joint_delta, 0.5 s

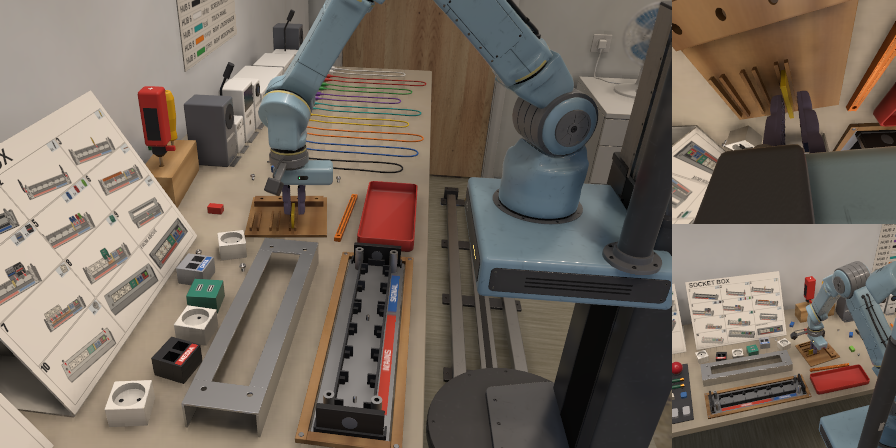R joints -20 39 -10 112 4 35 75, 524 106 889, 0 0 -100, -99 -13 0, 14. Torso joints 537. Base. Camera 332 1052 1405, 10 -86 -50, -99 -12 1

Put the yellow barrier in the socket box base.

R501502501504504493501500 B500500500
